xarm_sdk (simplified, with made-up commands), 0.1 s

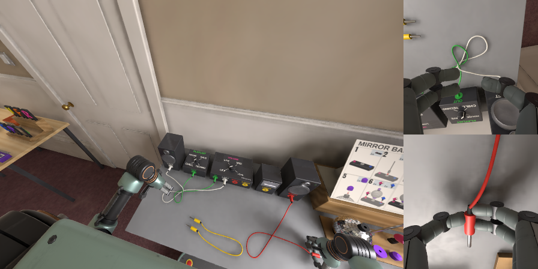R 313 -440 10, 0 0 -100, 99 10 0, 7, tips 0 -14 128, 12 9 129, -12 11 129. L 357 279 177, 17 -4 -99, 25 97 0, 27, tips 0 22 130, 12 -22 131, -12 -22 130. Base. Camera 131 21 815, 69 19 -70, 26 -96 0
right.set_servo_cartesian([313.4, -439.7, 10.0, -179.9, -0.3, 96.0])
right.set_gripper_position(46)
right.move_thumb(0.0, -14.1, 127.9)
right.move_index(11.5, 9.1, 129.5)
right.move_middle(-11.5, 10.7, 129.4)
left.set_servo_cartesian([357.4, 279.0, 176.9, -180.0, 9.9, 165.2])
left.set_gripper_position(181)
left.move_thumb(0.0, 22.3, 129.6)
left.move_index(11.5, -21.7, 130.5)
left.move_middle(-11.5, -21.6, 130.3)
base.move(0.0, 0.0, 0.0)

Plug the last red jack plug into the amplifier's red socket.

right.set_servo_cartesian([313.3, -440.3, 49.6, -179.9, -0.3, 96.0])
right.set_gripper_position(0)
right.move_thumb(0.0, -0.8, 120.6)
right.move_index(11.5, -1.6, 123.6)
right.move_middle(-11.5, -0.7, 124.0)
left.set_servo_cartesian([357.3, 279.4, 176.9, -180.0, 9.9, 165.2])
left.set_gripper_position(179)
left.move_thumb(0.0, 23.1, 129.8)
left.move_index(11.5, -21.7, 130.7)
left.move_middle(-11.5, -21.4, 130.3)
base.move(-0.1, 0.0, 0.0)
